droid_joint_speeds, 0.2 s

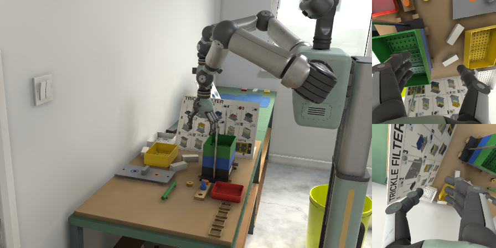R joints 132 38 -139 90 -70 32 17, 574 -341 330, -1 -1 -100, -45 89 0, 44, tips 0 -32 145, 23 30 147, 0 30 147, -23 30 147. L joints 116 -10 -124 84 -53 29 -8, 511 -88 222, 0 0 -100, 97 -24 0, 96, tips 0 59 145, 23 -55 147, 0 -55 147, -23 -55 147. Torso joints 771. Base. Camera 151 1503 739, 25 -92 -29, -96 -28 4

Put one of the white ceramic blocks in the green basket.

[0.00, 0.00, 0.00, -0.01, 0.00, 0.00, 0.00, 0.65, 0.000, 0.000, 0.000, 0.000, 0.000, 0.000, 0.000, 0.000, 0.000, 0.000, 0.000, 0.000, -0.22, -0.03, -0.08, -0.59, -0.18, 0.09, -0.94, 0.36, 0.000, -0.027, 0.000, 0.000, 0.034, 0.000, 0.000, 0.038, 0.000, 0.000, 0.034, 0.000, -0.001, 0.000, 0.000, 0.00]
